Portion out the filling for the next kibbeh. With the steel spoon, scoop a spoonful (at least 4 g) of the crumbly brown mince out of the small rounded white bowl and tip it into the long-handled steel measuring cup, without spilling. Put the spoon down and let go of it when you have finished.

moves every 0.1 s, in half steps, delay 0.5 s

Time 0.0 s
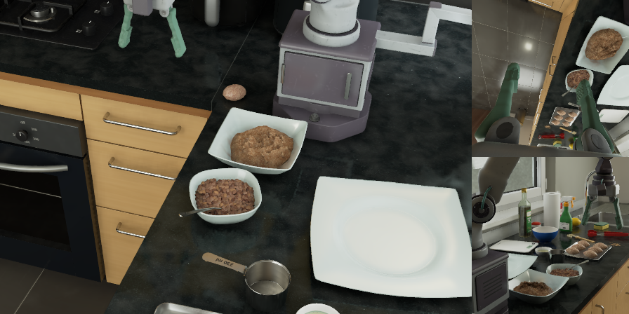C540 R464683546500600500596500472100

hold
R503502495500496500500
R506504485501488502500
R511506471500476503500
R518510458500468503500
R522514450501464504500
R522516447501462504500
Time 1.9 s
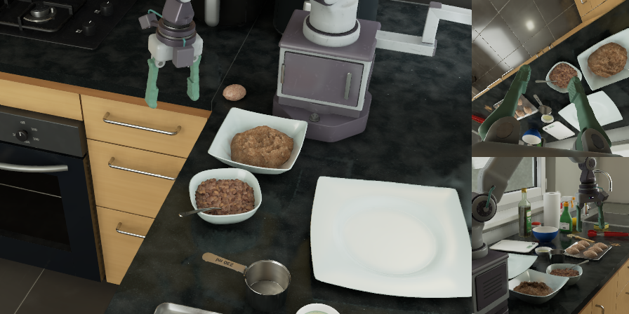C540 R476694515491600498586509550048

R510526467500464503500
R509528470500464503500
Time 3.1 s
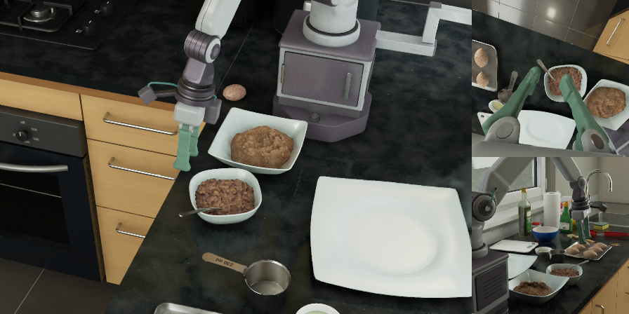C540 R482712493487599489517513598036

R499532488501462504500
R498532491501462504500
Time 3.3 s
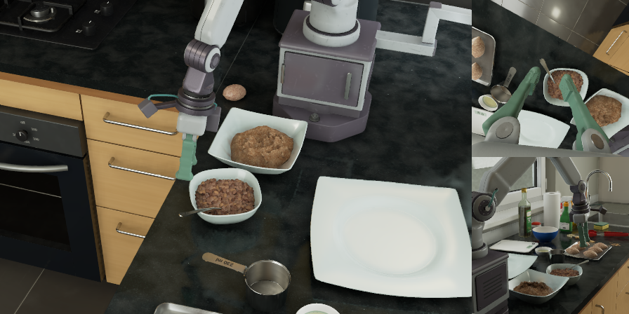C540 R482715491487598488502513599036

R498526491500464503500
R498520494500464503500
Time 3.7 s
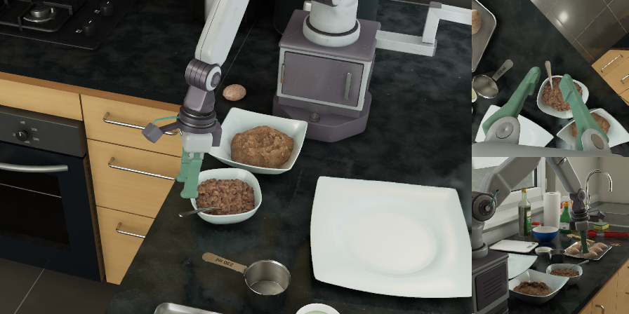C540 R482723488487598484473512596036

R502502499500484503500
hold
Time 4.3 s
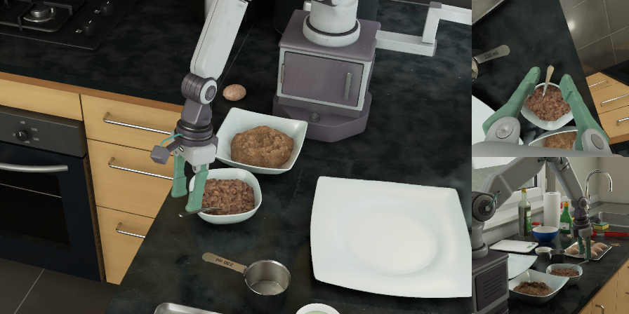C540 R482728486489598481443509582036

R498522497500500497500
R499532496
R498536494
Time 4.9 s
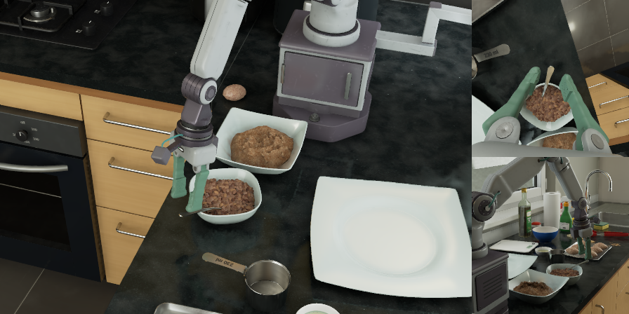C540 R482729486489598481443510582036

hold
hold
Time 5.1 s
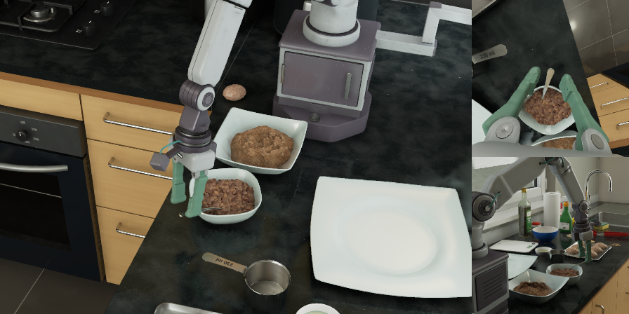C540 R481733485490598481443510582036

R500498500500500500464
hold
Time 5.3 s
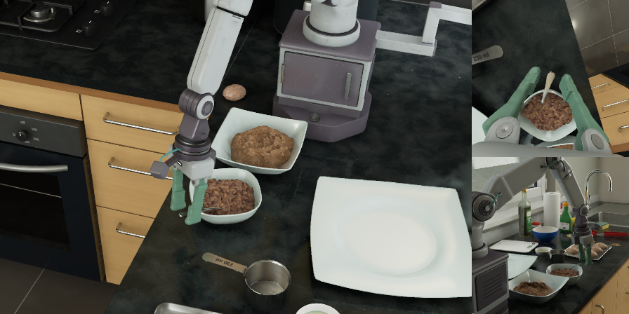C540 R481736485490598481443510582036

R500500500
hold
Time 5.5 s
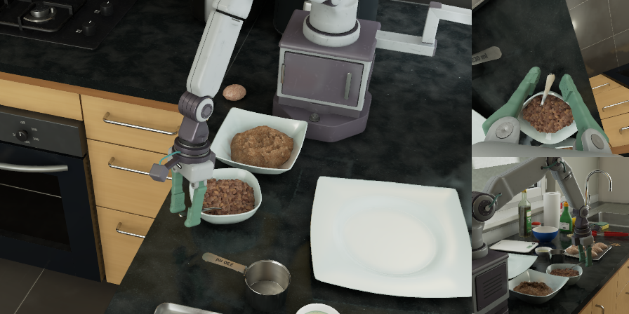C540 R481737485490598481443510582036

hold
hold
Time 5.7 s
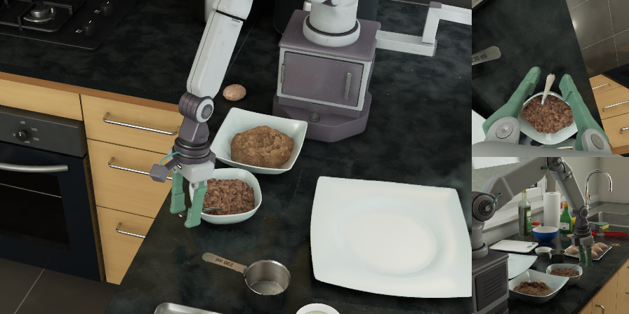C540 R481737485490598481443510582036

hold
hold
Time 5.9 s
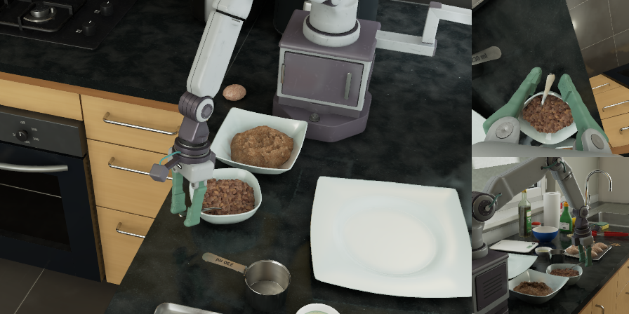C540 R481736485490598481443510582016

hold
R500500500502500499500
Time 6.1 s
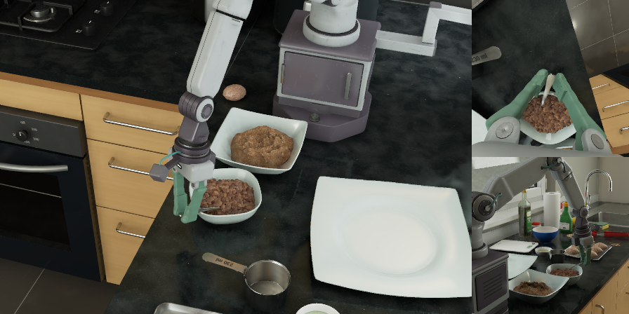C540 R481736485490598481443510582011

R500502500506500495500
R500504500511502489500
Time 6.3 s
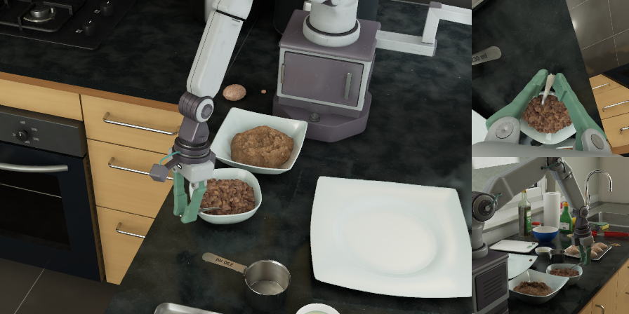C540 R481736485490598481443510582011

R499506498516502485500
R498508501521502481500
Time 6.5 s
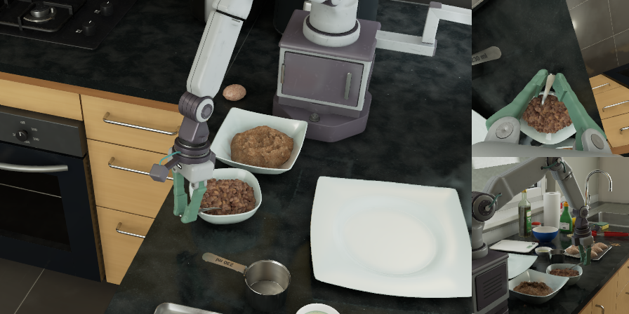C540 R481736485490598481443510582011

R498510501524502479500
R501510502524502479500
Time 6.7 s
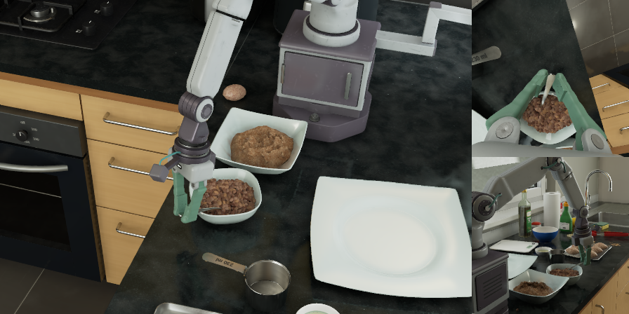C540 R481737485491598482443510582011

R502508503522502480500
R501498502518502484500
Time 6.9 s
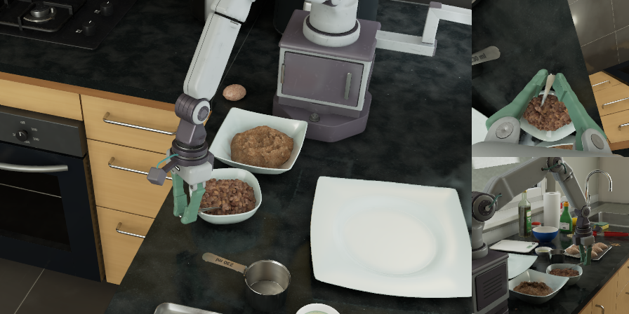C540 R481737485496599487444509583011

R501490502511500489500
R501482502505500493500
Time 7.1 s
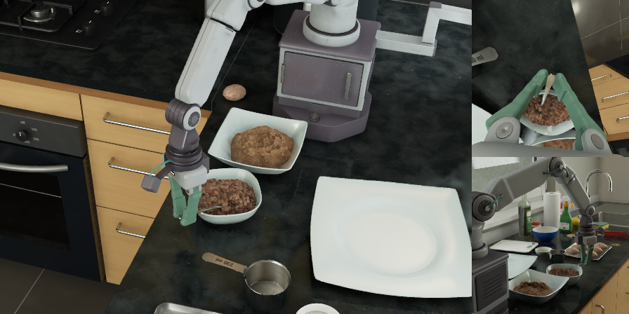C540 R481738485503600495445506583011

R500478500503500498500
R499480498502500499500
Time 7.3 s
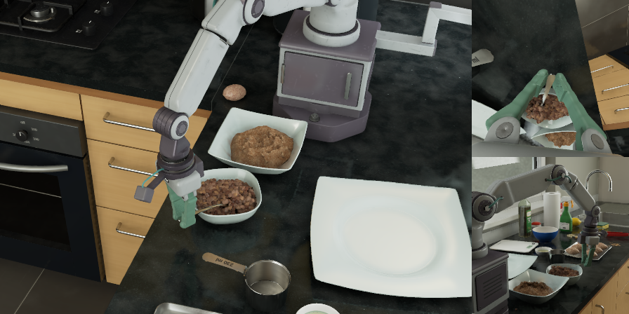C540 R481739485512599504446503584011

R500488500
R500494500
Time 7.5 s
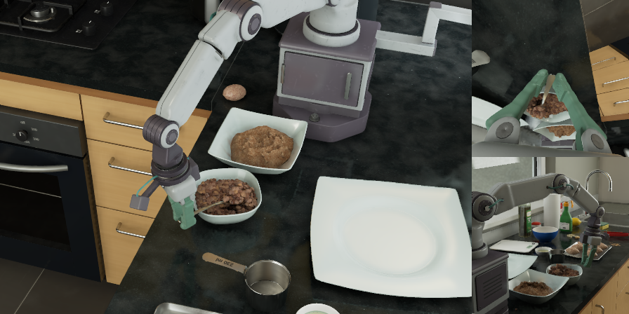C540 R481738485517598510447501585011

hold
hold
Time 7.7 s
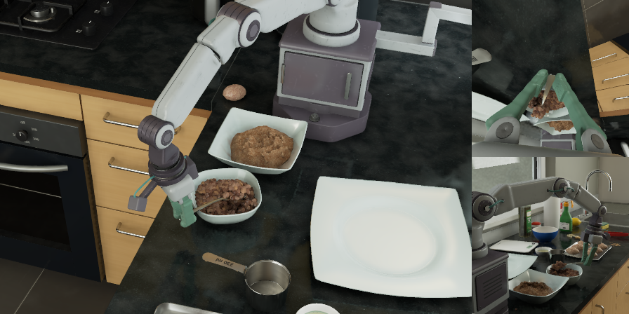C540 R481736485519597511447500585011

hold
hold
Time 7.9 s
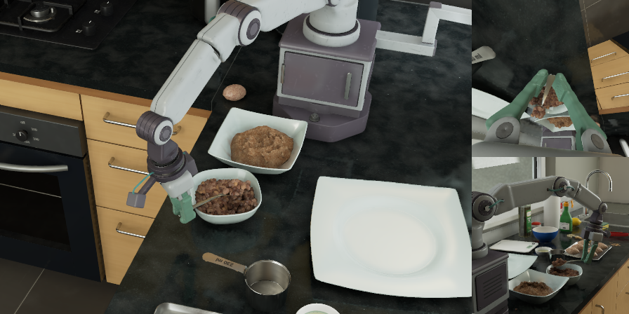C540 R481735485519597512447500585011

R500500500500502500500
R499498498500506500500
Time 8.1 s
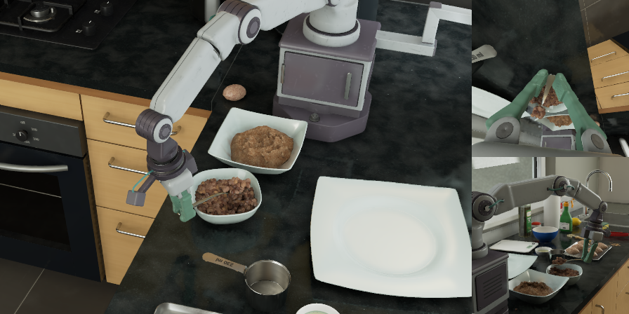C540 R481734485519597512447500585011

R498496494500512500500
R498496491500518500500
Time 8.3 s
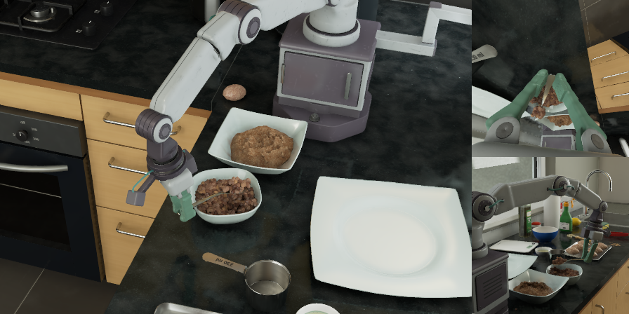C540 R481734485519597512447500585011

R499496488500524500500
R497494487501528502500
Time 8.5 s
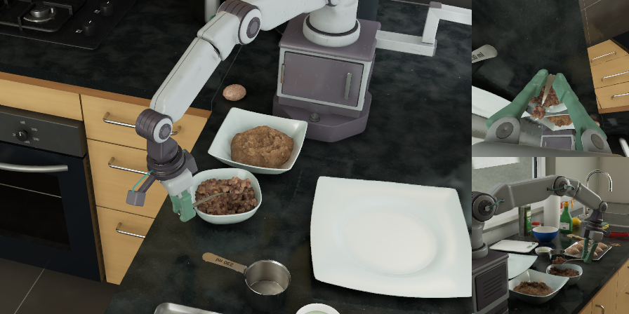C540 R481734485519597512447500585011

R499494486501532502500
R503494485500536503500
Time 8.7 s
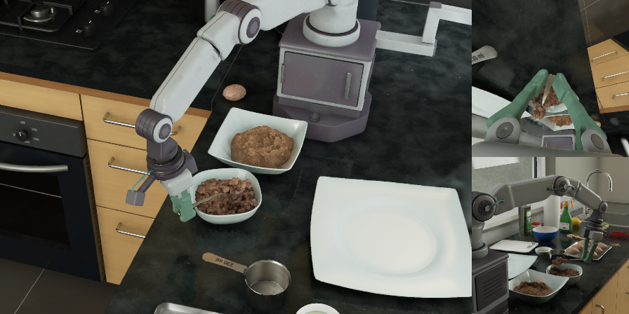C540 R481734485520597511449500586011

R505494483500536503500
R506496485500536500500
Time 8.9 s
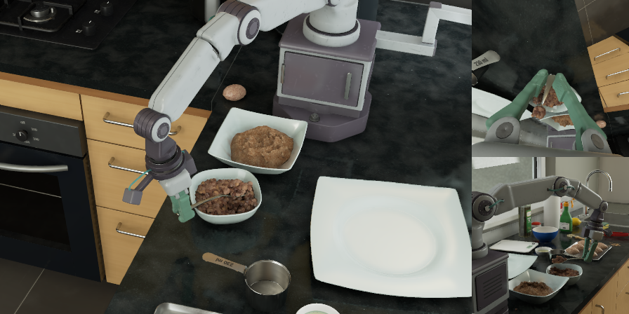C540 R481733484520597510456500590011

R510498487498536501500
R513498487500536503500
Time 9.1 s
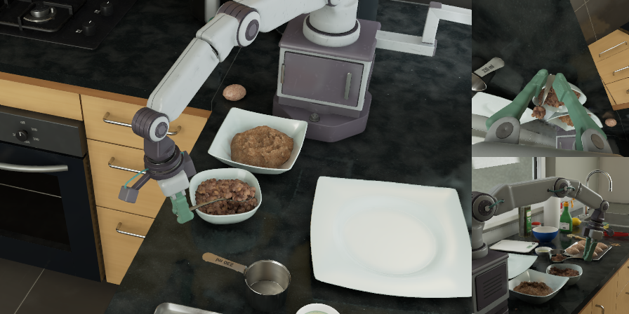C540 R480733482521597508467499594011

R514498486501536502500
R517500486500536500500
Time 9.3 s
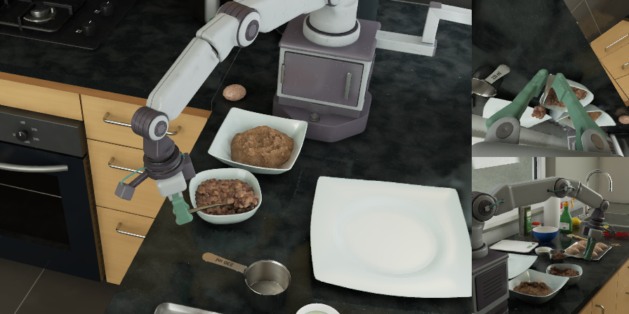C540 R481732480521598505481499598011

R522500486498538501500
R524500486501536502500
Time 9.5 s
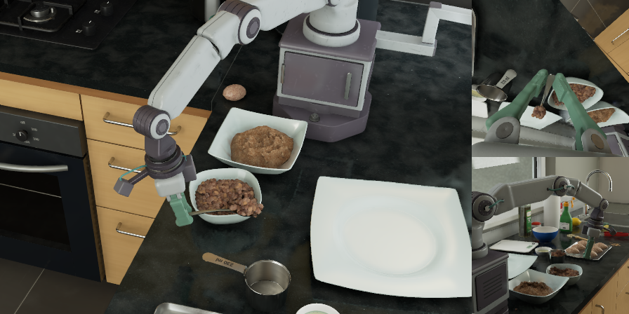C540 R482732479521598502494499600011

R526502485501536502500
R528504483498536501500
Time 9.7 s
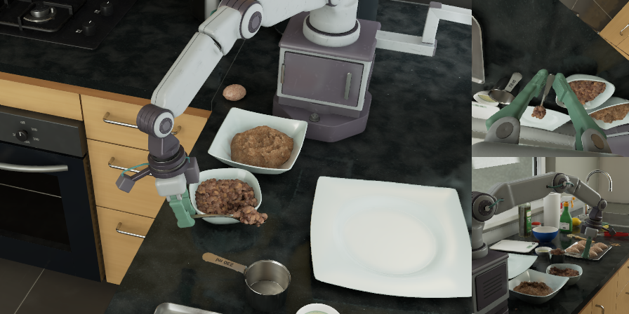C540 R483732477520598499508499600011

R528504483498534501500
R528504483501530502500
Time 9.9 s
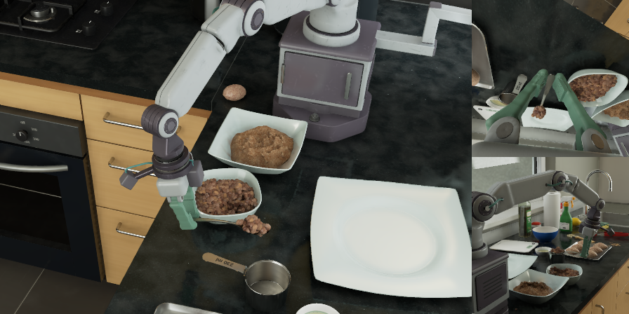C540 R485732476520598496522499597011

R523504487501524502500
R520504490500520500500
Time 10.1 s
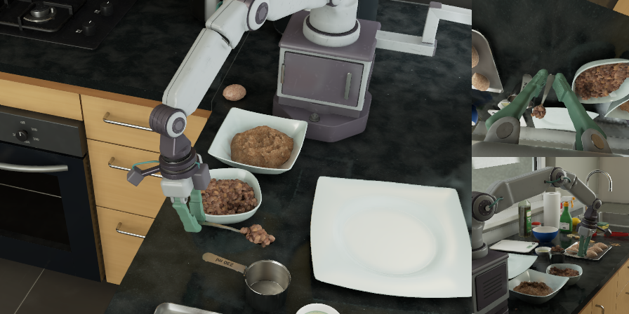C540 R488732474518598494536499593011

R512502493499514498500
R506502495500508500500
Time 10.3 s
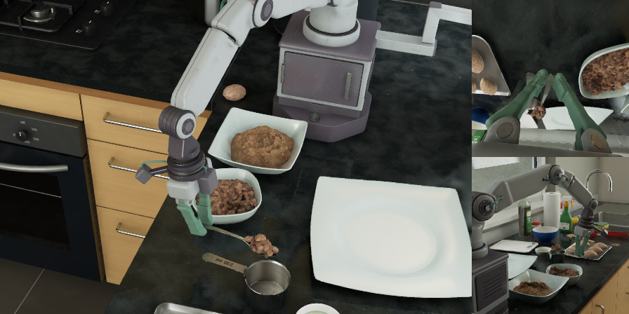C540 R491732472516598491549500587011

R503500498
R502500499
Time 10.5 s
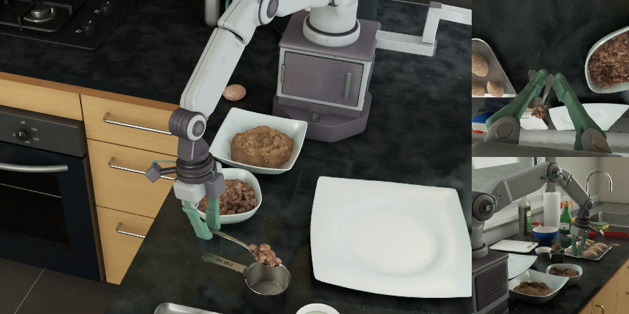C540 R494733470515598490558500582011

hold
hold
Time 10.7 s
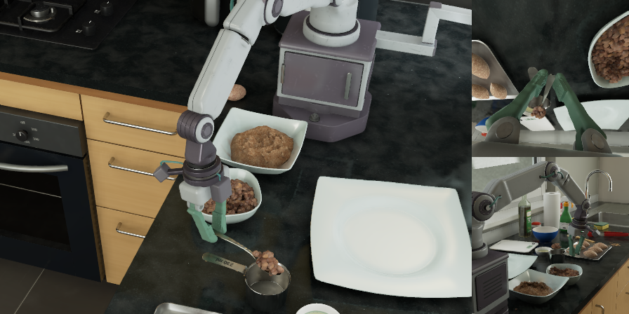C540 R496733469514598489564500577011

hold
hold
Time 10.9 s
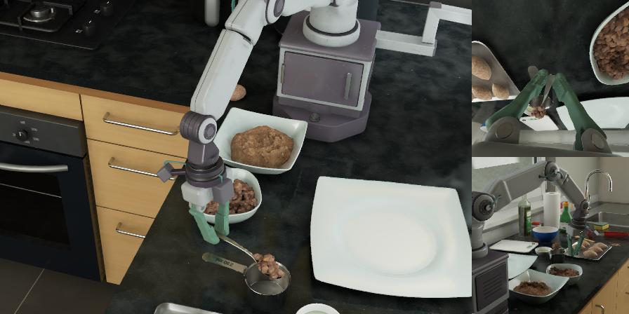C540 R496733469513598488565500576011

R500498500501500504500
R500494500502500509500
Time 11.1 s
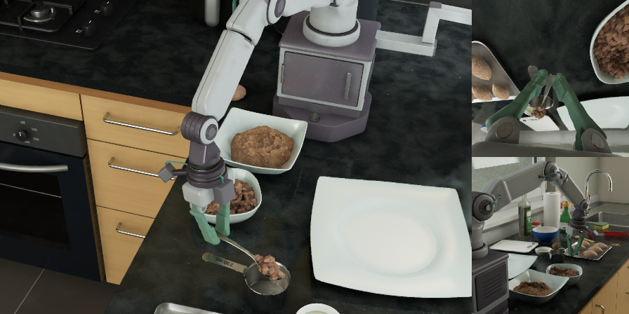C540 R496733469513598488565500576011

R499490498502498516500
R499488498504496525500
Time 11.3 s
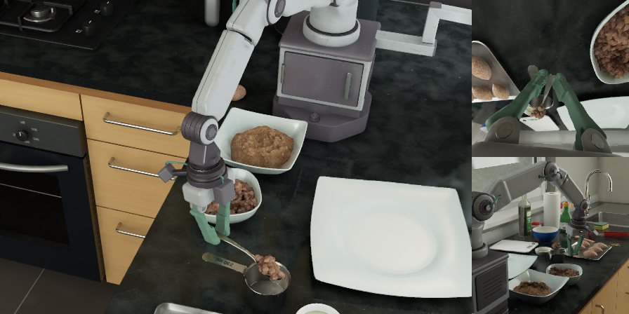C540 R496733469513598488565500576011

R500484497505496532500
R502480496506496536500
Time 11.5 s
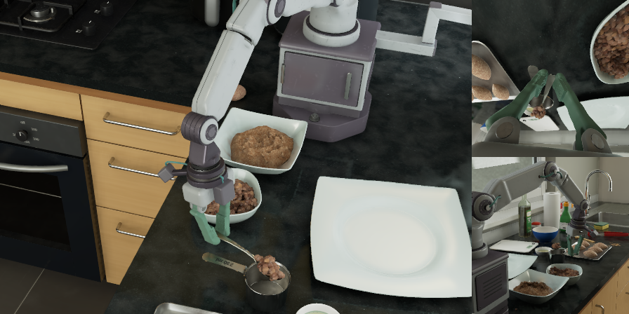C540 R496733469512599489565501576011

R503478495507494538500
R503480495507494538500
